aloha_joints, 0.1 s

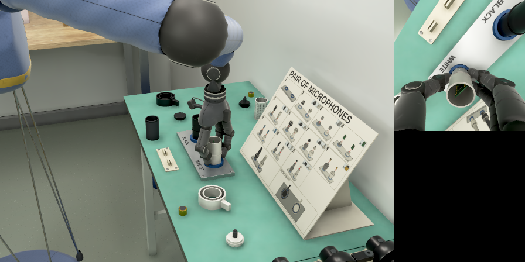R joints 81 55 -104 114 -73 -13 116, 622 -322 844, -1 1 -100, 84 54 0, 34, tips 0 -28 176, 15 27 178, -15 29 178. Torso joints 794. Base. Camera 137 -1417 1576, 32 82 -48, 93 -37 0
[1.419, 0.954, -1.818, 1.996, -1.266, -0.227, 2.021, 0.22, 0.000, -0.028, 0.176, 0.015, 0.027, 0.178, -0.015, 0.029, 0.178, 0.794, 0.000, 0.000, 0.000]

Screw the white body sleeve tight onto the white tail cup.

[1.410, 0.956, -1.806, 1.996, -1.268, -0.229, 2.323, 0.12, 0.000, -0.021, 0.174, 0.015, 0.022, 0.177, -0.015, 0.021, 0.176, 0.794, 0.000, 0.000, 0.000]
